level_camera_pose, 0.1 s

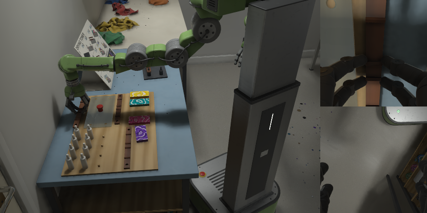R 495 864 1645, 0 100 0, -88 0 -47, 126, tips 18 -74 147, 18 74 147, -18 74 147, -18 -74 147. L -434 850 1178, 0 100 0, -100 0 -4, 19, tips 18 18 146, 18 -17 146, -18 -18 146, -18 18 145. Base. Camera 887, -3 58 81, 100 5 0
R624716661500600500412500453126t500500500i500500500m500500500r500500500 L392713544500600500400500496019t500500500i500500500m500500500r500500500 B500500500

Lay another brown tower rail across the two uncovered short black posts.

L395704548500600500400500496004t500493498i500511496m500510497r500490497
